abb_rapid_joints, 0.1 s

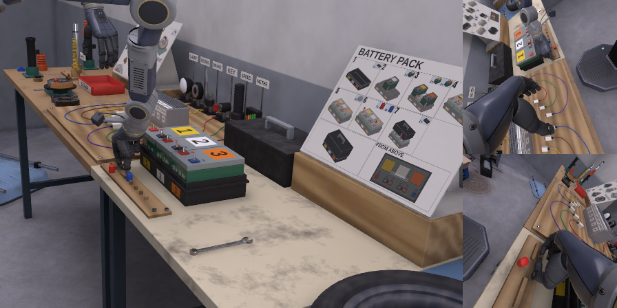R joints 15 75 -147 74 15 12 57, 394 -26 3, 0 0 -100, 5 100 0, 7, tips 17 31 106, 18 62 107, 7 44 67, -10 41 60, -21 40 54. L joints 68 68 -80 99 85 -88 -47, 420 270 251, -7 25 -97, -25 93 26, 85, tips 15 3 124, 21 -97 125, 4 -97 125, -12 -98 122, -27 -94 107. Torso joints 685. Base. Camera -91 -1344 534, 50 80 -32, 86 -51 6
T_ROB_R: MoveAbsJ [15.3,75.1,-146.5,74.1,14.9,11.5,56.8], vmax, fine, tool0;
T_ROB_R: g_MoveTo 6.9;
T_ROB_R: Set_thumb [17.5,30.7,106.2];
T_ROB_R: Set_index [18.0,61.7,107.2];
T_ROB_R: Set_middle [6.7,43.6,67.4];
T_ROB_R: Set_ring [-9.6,40.9,60.2];
T_ROB_R: Set_little [-21.2,39.9,54.1];
T_ROB_L: MoveAbsJ [68.0,67.7,-79.7,98.9,85.2,-87.9,-47.2], vmax, fine, tool0;
T_ROB_L: g_MoveTo 84.7;
T_ROB_L: Set_thumb [15.1,3.0,124.3];
T_ROB_L: Set_index [21.1,-96.5,125.3];
T_ROB_L: Set_middle [3.8,-97.0,125.3];
T_ROB_L: Set_ring [-12.5,-97.6,121.7];
T_ROB_L: Set_little [-27.4,-94.5,107.2];
Set_torso [684.7];
Set_base [0.0,0.0,0.0];

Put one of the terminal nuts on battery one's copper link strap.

T_ROB_R: MoveAbsJ [15.4,74.9,-146.5,73.9,14.8,11.5,56.8], vmax, fine, tool0;
T_ROB_R: g_MoveTo 6.2;
T_ROB_R: Set_thumb [17.5,33.2,106.2];
T_ROB_R: Set_index [17.7,59.9,108.0];
T_ROB_R: Set_middle [6.6,43.6,70.9];
T_ROB_R: Set_ring [-9.6,40.5,63.2];
T_ROB_R: Set_little [-21.0,39.4,56.6];
T_ROB_L: g_MoveTo 85.2;
T_ROB_L: Set_thumb [15.2,3.4,123.6];
T_ROB_L: Set_index [21.2,-96.7,125.2];
T_ROB_L: Set_middle [3.7,-97.0,125.0];
T_ROB_L: Set_ring [-12.4,-97.7,121.6];
T_ROB_L: Set_little [-28.2,-97.4,105.8];
Set_base [0.0,-0.1,0.0];
